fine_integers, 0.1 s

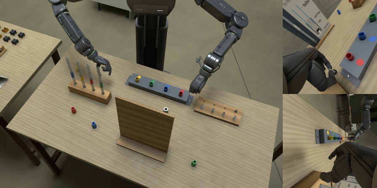R 420 -233 112, 53 12 -84, -22 98 0, 26, tips 13 13 104, 12 66 105, 6 37 62, -8 34 56, -18 33 50. L 487 269 103, 0 1 -100, -78 63 0, 0, tips 14 -28 90, 16 -44 91, 6 -37 59, -8 -35 52, -18 -33 48. Base. Camera 1362 63 1287, -57 -5 -82, -9 100 0
41992,-23281,11167,-2832,25517,792,2571,1272,1298,10449,1245,6561,10539,561,3697,6245,-812,3407,5571,-1812,3294,5025,48668,26935,10307,-13471,28303,133,0,1448,-2827,9011,1582,-4433,9135,569,-3677,5937,-847,-3452,5245,-1793,-3313,4815,0,0,0

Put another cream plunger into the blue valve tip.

42005,-23297,11164,-2831,25512,796,2557,1320,1318,10446,1240,6579,10540,562,3699,6255,-813,3412,5585,-1799,3295,5036,46985,20008,11133,-14123,28079,56,7,1469,-2938,8967,1582,-4309,9087,560,-3670,5965,-853,-3465,5222,-1767,-3310,4862,7,1,-2
